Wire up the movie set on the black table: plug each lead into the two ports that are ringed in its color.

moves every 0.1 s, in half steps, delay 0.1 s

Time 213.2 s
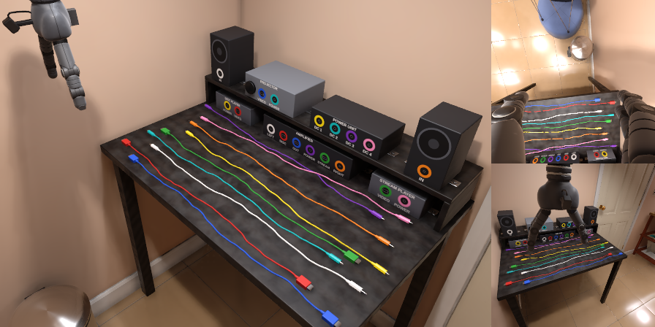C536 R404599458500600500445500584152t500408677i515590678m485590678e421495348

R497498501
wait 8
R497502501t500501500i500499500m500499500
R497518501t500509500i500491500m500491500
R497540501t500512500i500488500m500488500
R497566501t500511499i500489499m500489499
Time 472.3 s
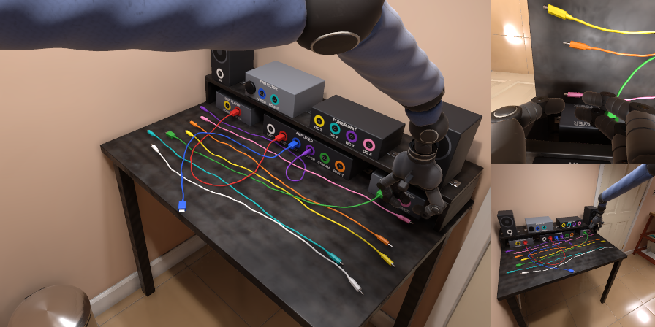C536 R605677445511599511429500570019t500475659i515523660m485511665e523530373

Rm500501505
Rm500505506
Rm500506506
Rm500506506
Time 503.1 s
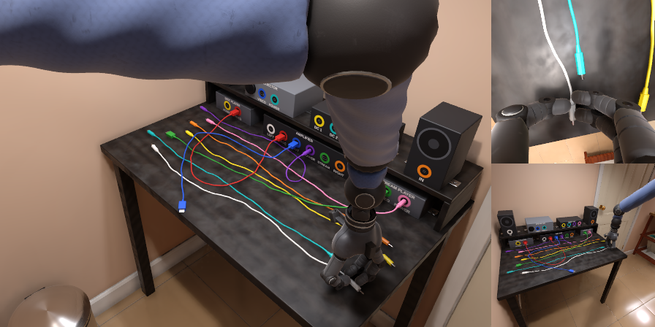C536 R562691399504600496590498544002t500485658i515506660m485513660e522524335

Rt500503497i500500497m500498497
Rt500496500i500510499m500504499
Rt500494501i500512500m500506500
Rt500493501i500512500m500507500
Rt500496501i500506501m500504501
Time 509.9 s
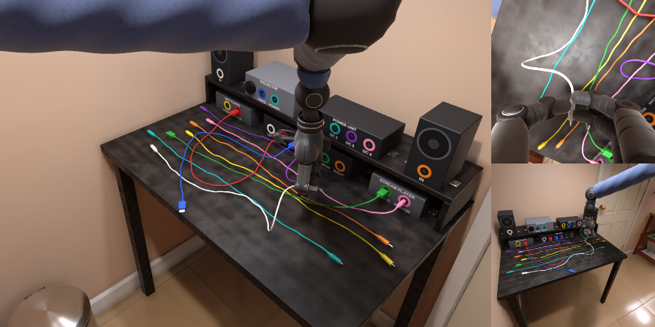C536 R539668459504600497523502597000t500486658i515506660m485511660e523528370

R460496599498464499500
R460496596498464499500
R460496596498464499500
R459498597500464500500
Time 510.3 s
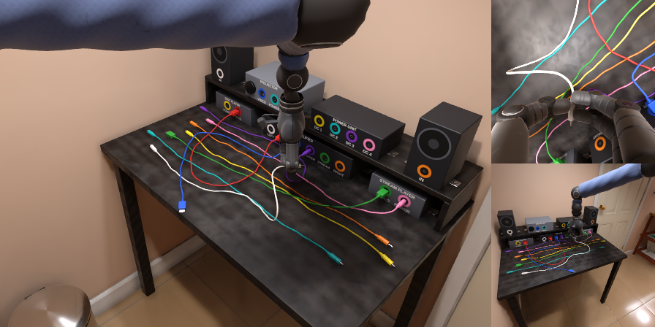C536 R530668481505600497495504600000t500486658i515506660m485511660e520534389

R459496597500464500500
R459498597498462499500e468522602
R460500599498462499500
R459502603500462497500
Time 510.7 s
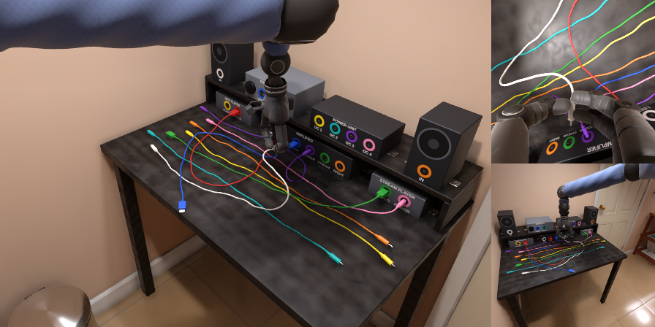C536 R522669503505600497467505594000t500486659i515506660m485511660e514539409

R459510597500464497500
R460518596498464499500
R464526591498466499500e439526600
R472538575500472497500e442530589
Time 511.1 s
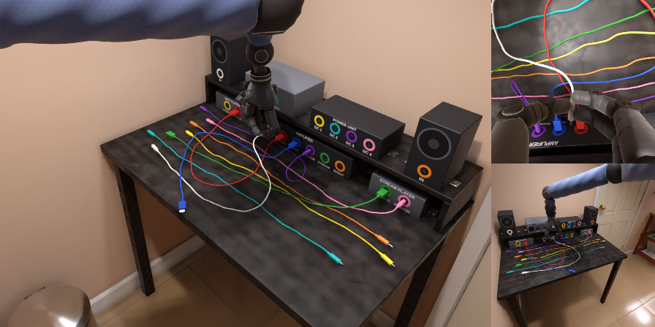C536 R513673526506600497442506581000t500486659i515506660m485511660e503544430

R481546556501480498500e448534569
R492542529501488498500e462532544
R498528509e477522523
R502516497
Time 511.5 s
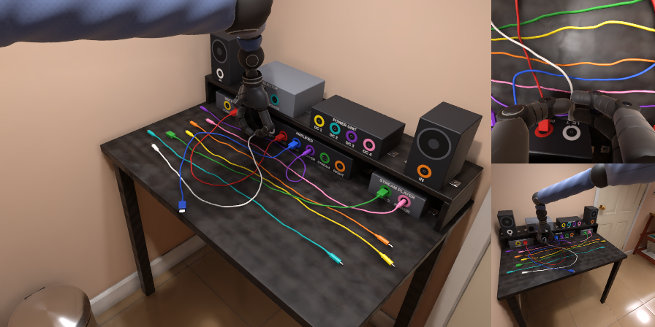C536 R510682537507600497432507573000t500486659i515506660m485511660e496549440

R501506496
hold
hold
hold
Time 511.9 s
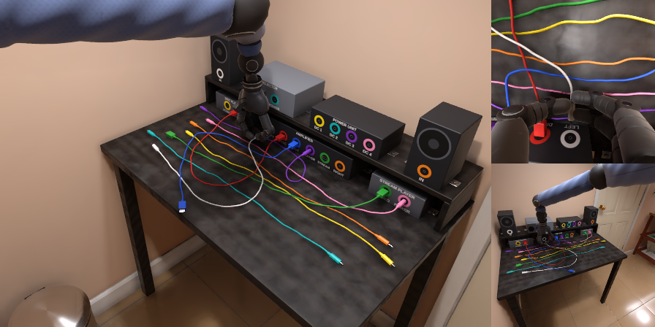C536 R510684537508600498432507573000t500486659i515506660m485511660e495549440

hold
hold
hold
hold
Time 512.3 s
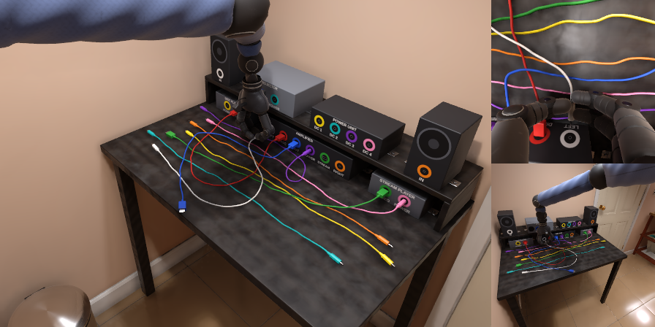C536 R510684537508600498432507573000t500486659i515506660m485511660e495549440

R498496496
hold
R498496496
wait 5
R503494502
R509492507502500501500
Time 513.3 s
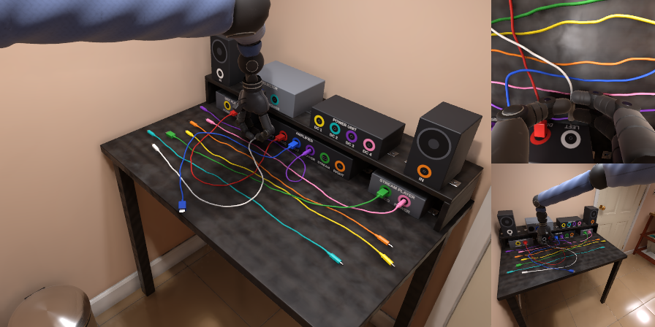C536 R511684536508600498432507573000t500486659i515506660m485511660e495549440

R511492511
R511492511
R510492510501500498500
R509492507
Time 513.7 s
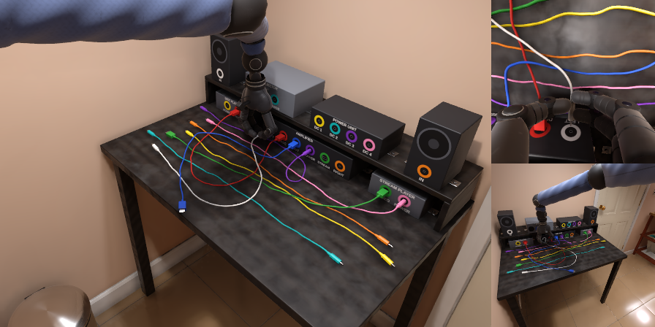C536 R513684539507600498432506573000t500486659i515506660m485511660e494550442

R506494505
R503498502
R500502500
R501500498
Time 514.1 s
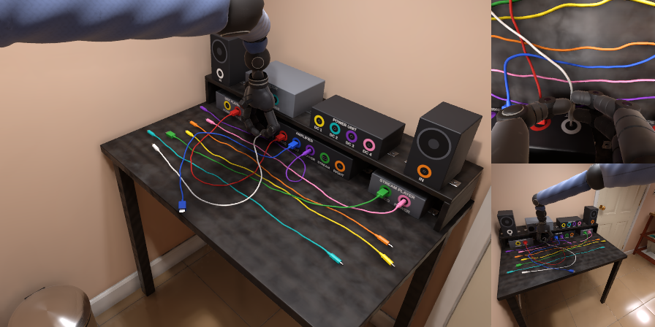C536 R515684541507600499432506573000t500486659i515506660m485511660e493550443

R501500498
hold
R498498499
R500496500
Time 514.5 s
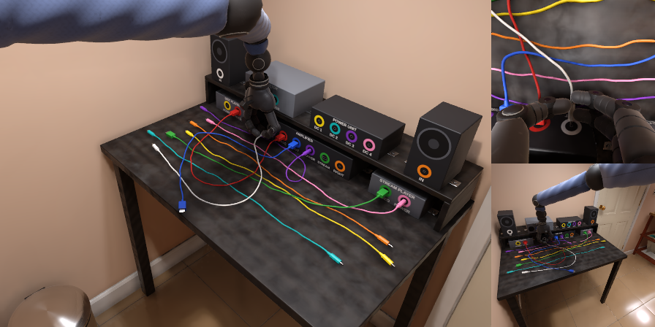C536 R516685541507600499432506573000t500486659i515506660m485511660e492551444

R502494501
R502494501
R501494498
R501494498t500524483i500479486m500480488
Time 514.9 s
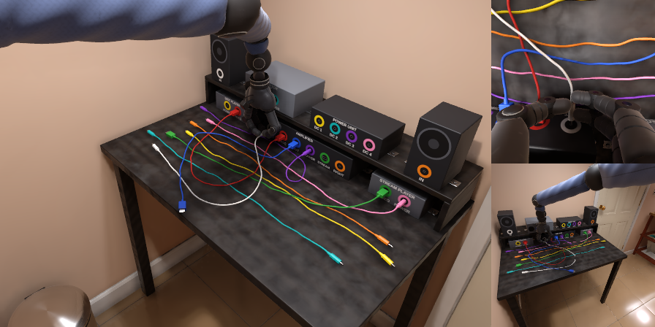C536 R516684542507600499432506573000t500486659i515506660m485511660e492551445

hold
hold
hold
R503494500
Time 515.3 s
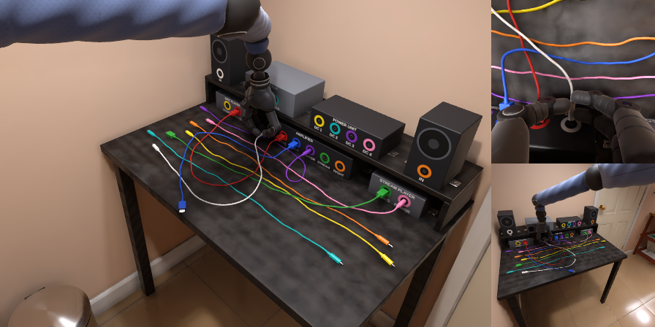C536 R516684542507600499432506573000t500486659i515506661m485511661e491551445

R505494504
R506494505
R508494503
R509492505
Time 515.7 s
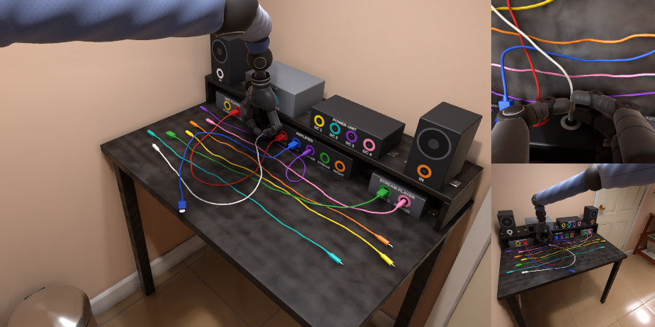C536 R517684543507600499432506573000t500486659i515506661m485511661e490551446

R509492507
R513494510
R511494509
R514494511
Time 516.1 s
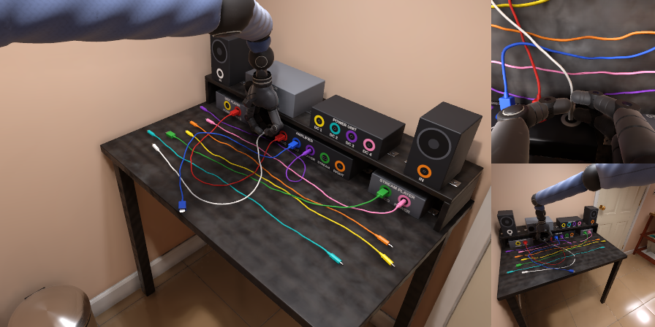C536 R518684544507600499432506573000t500486659i515506661m485511661e489552447

R517494514
hold
R498498499500500500500
R500496497
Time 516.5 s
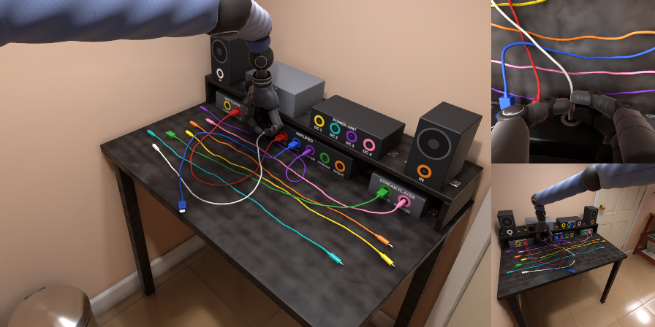C536 R518684544508600499431506573000t500486659i515506661m485511661e489552447

R501496498
R500496500500502500500
hold
hold
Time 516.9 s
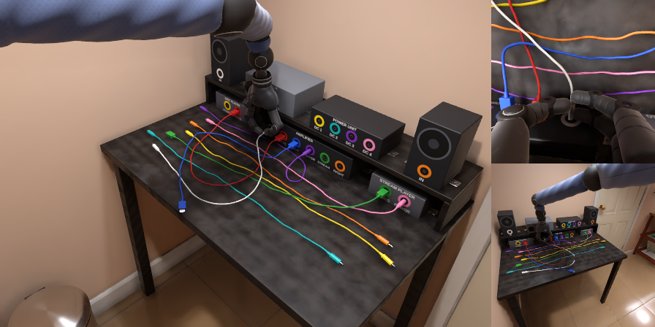C536 R518684544508600499432506573000t500486659i515506661m485511661e490552447

R497496498500500500500
hold
hold
hold
R497494498
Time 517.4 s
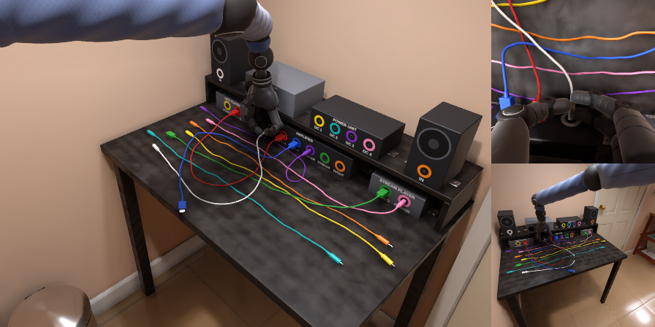C536 R518684544508600499431506573000t500486659i515506661m485511661e490552446

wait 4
Rt500523483i500480487m500481487
Rt500513491i500492493m500491493
Rt500499498i500507498m500503497
Rt500493500i500513499m500509499
Rt500492501i500513500m500509500
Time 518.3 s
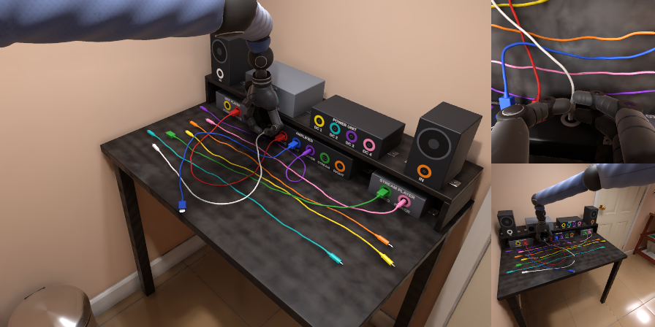C536 R518684544508600499432506573006t500484658i515512659m485514659e490551446

Rt500494501i500509501m500509501
Rt500498500i500503501
Rt500500499m500504500
R497488495m500502500
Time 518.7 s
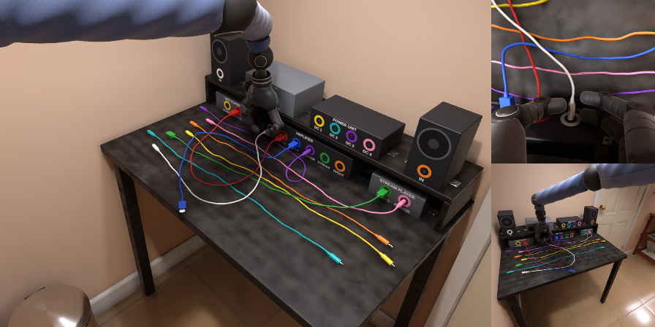C536 R518684544508600499432506573020t500478659i515520660m485522660e490551446

R493472489502504501500t500501500m500501500
R485456478502510501500m500498500
R471450462500518500500m500497500
R464456451500528500500m500497500
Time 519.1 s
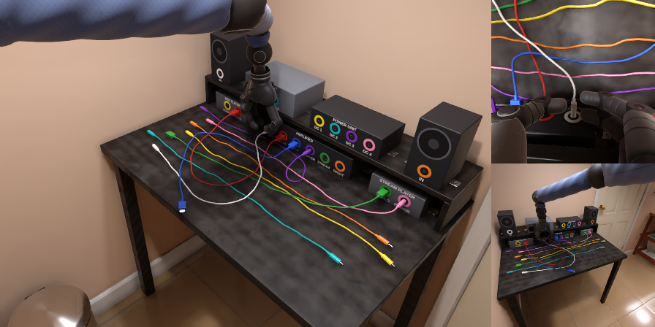C536 R515678541507600499436505576020t500479659i515520660m485522660e494549442

R464470449502534501500
R466482450502536501500
R464488451499536502500
R464492451499536502500
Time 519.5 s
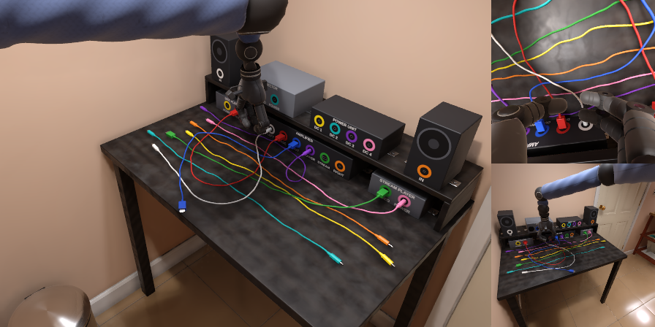C536 R507672529507600498460505592018t500479659i515520660m485520660e503545429

R466492453502536501500
R466494450502536501500
R467494448500534500500
R467496451500534500500
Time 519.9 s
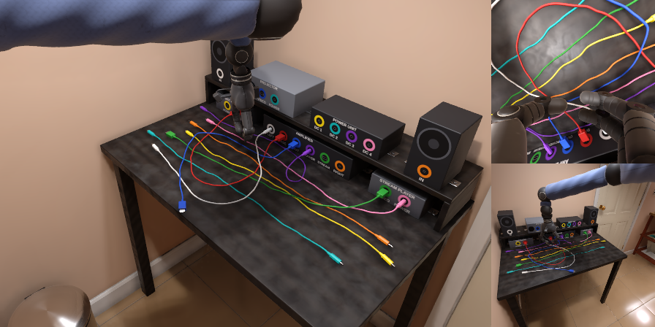C536 R500671518507600497486504599018t500479659i515520660m485520660e508544420

R467498451500536500500e511494480
R464498451500536500500
R467496451500536500500
R467496451500536500500
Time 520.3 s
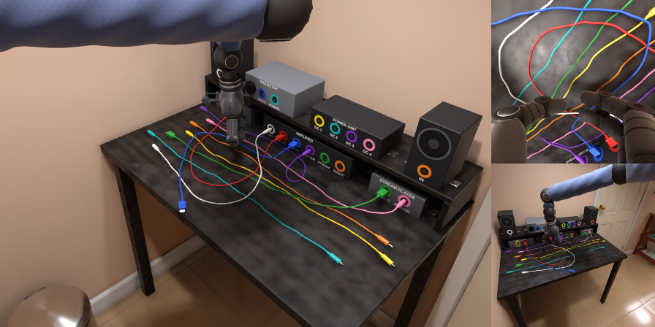C536 R493671508507600496514503599018t500479659i515520660m485520660e511542414

R466496450502536501500
R466496450502536501500
R467498451500536500500
R466498453500536500500
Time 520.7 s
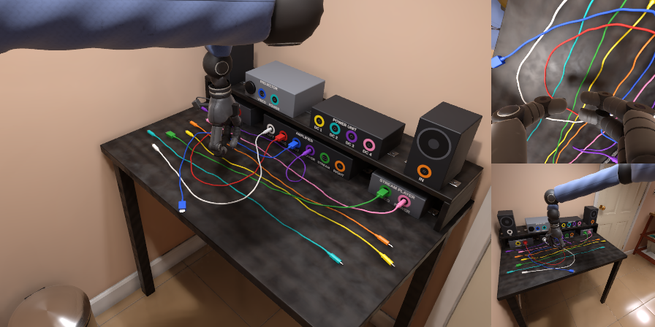C536 R486671498506600496538502593018t500479659i515520660m485520660e514542409

R466496453500536500500
R467496451500534500500
R467498451498534499500
R466498450498536499500
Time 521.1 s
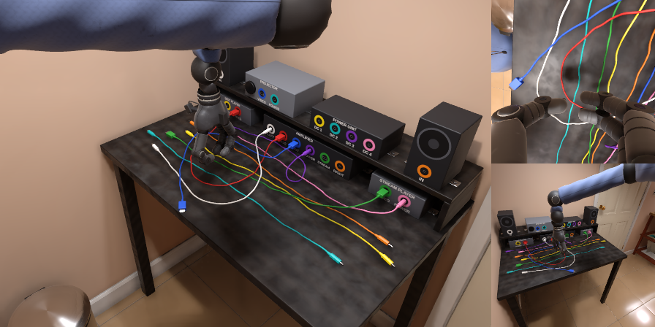C536 R480671488505600494561501579018t500479659i515520660m485520660e516541404

R464498451500536500500
R471496459499530502500
R482496478499516502500
R489498494e501518493
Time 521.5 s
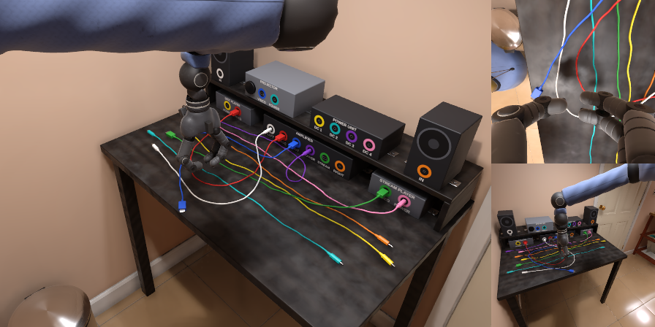C536 R473671479504600493578501562018t500479659i515520660m485520660e517540400

R491498498500502500500e499526494
R495498493e500526490
R495496493500504500500e500522490
R498496493e500520490
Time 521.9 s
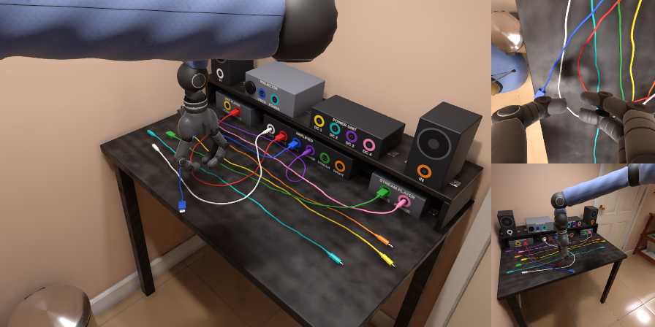C536 R472672478504600492579502561018t500479659i515520660m485520660e517544398

R499496492500504500500e500520490
R501496493e500518490
Re499514494
hold
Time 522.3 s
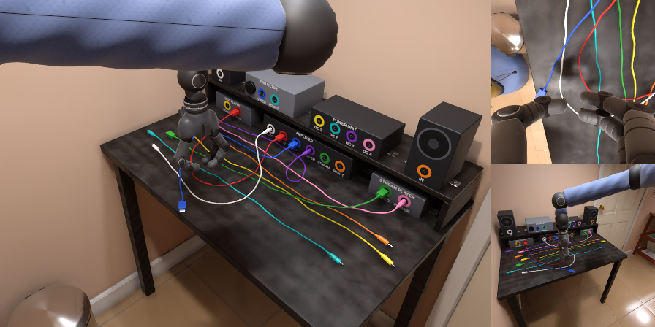C536 R472671477503600492581502559018t500479659i515520660m485520660e517547396

hold
R497496498e500508497
Re499514494
hold
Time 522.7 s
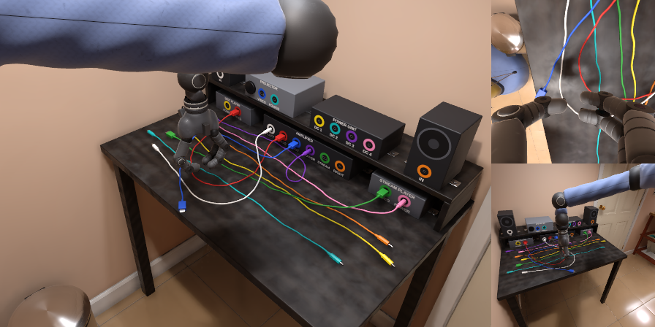C536 R472671477503600492581502559018t500479659i515520660m485520660e517549395

hold
hold
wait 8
R498496496508488503500t500496500i500504500m500504500
R499496494515472507500
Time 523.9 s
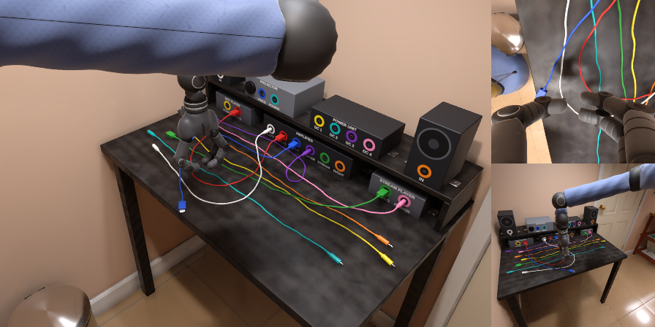C536 R472672477503600493580502560018t500479659i515520660m485520660e518548393

R501496496512454507500m500503500
R498496499505438504500
R498496499502422501500
R498498499500410500500
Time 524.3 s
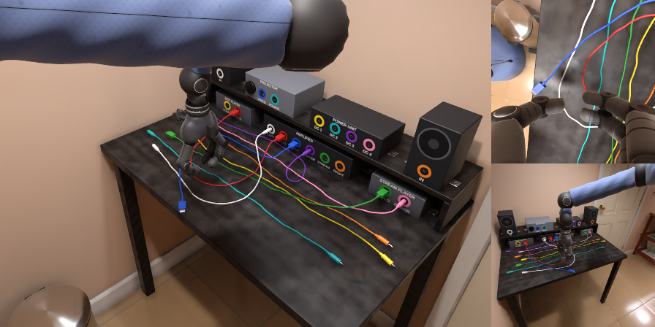C536 R472671477501600500551500586026t500475659i515524660m485523660e519543390

R498498499500406500500
R497496498500404500500
R498494496500404500500
R500496497498406499500
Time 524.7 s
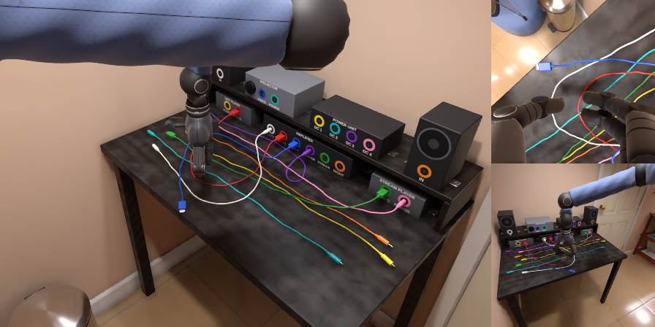C536 R472671477500600500481500598026t500475659i515524661m485523660e519543389

R498498499498406499500
R498498499500404500500
R498496499500404500500
R498496499500404500500
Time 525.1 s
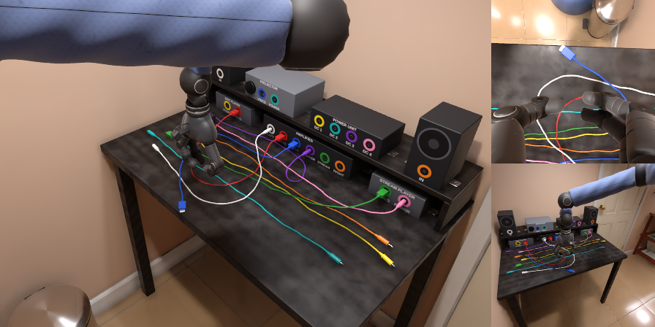C536 R472672477500600500426500568026t500475659i515524660m485524660e519543389

R497496498498406499500
R498496496498406499500
R498496499500404500500
R498498499500404500500
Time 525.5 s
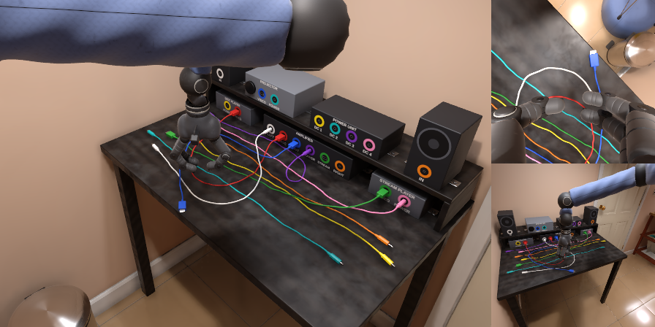C536 R472671477500600500400500492026t500475659i515524660m485524660e519543389

R498498499500406500500
R498496499500406500500
R498496499500404500500
R498496496498404499500
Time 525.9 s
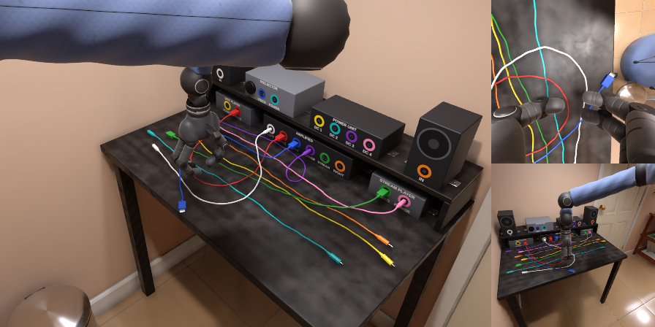C536 R472672477500600500424500435026t500475659i515524660m485524660e519543389

R498496496498404499500
R498496499500406500500
R498498499500406500500
R497498498500404500500
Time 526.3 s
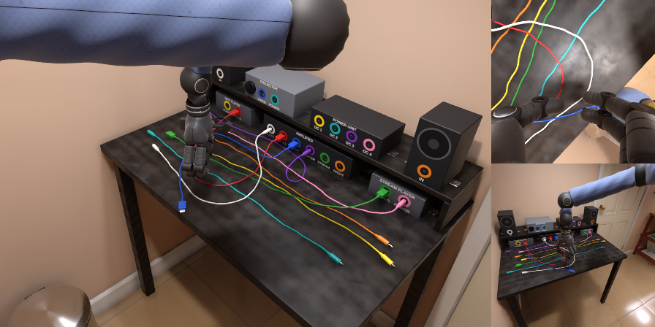C536 R472671477500600500496500400026t500475659i515524660m485524660e519543390

R497496498500404500500
R498496499500404500500
R498496499500406500500
R498496499500406500500
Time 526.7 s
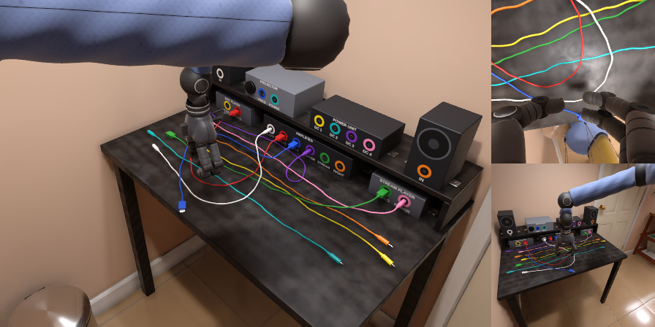C536 R472671477500600500564500423026t500475659i515524660m485524660e519543390

R498496499500414500500
R497498495500428500500
R481504475497446500500
R466510453493460502500
